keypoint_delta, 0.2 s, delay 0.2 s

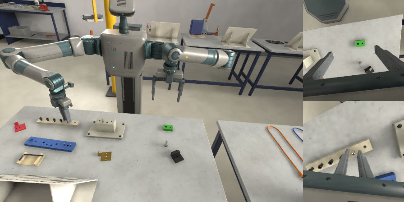R -457 687 709, 0 100 0, 82 0 -57, 25. L 111 514 731, 0 100 0, 100 0 -5, 128. Base. Camera 724, 4 59 81, 100 -6 0

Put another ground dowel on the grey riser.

R499500500516500491486500511 L500500500 B500500500
